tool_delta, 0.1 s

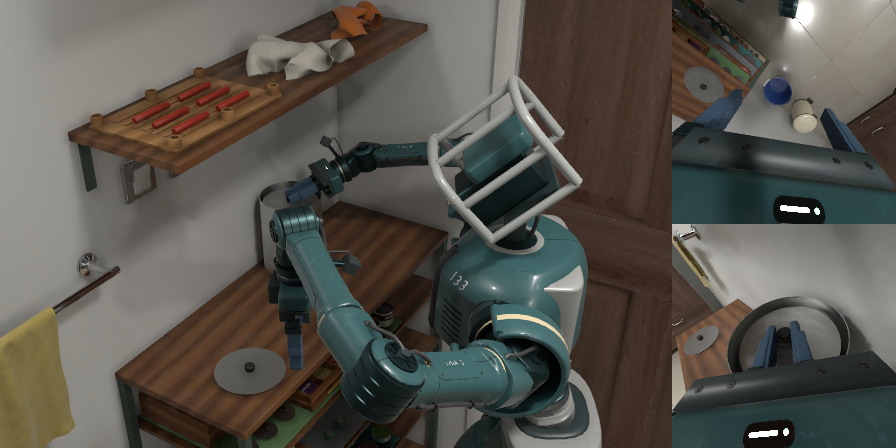R -129 981 1834, -89 32 -32, -34 0 94, 19. L -74 846 1092, 0 100 0, -7 0 -100, 110. Base. Camera 1176, -1 50 86, 100 2 0

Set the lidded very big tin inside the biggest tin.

R500499500500500500515 L501501500 B500500500
